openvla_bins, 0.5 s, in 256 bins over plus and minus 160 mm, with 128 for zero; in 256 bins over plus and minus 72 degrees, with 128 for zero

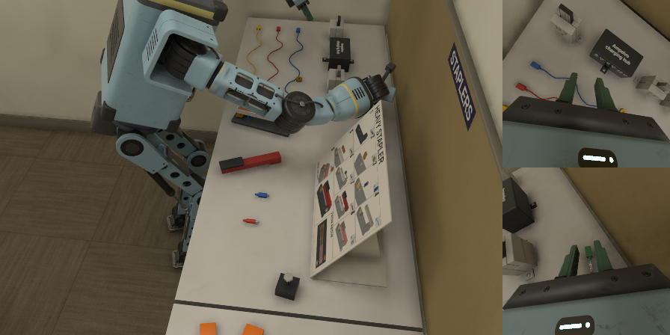R 450 -260 1693, 33 -9 94, 91 31 -29, 29. L 216 -583 1850, 49 52 70, 24 69 -68, 33. Base. Camera 1087, 0 -70 -72

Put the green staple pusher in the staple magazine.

130 132 136 128 128 128 67 128 128 128 128 128 128 77 128 128 128
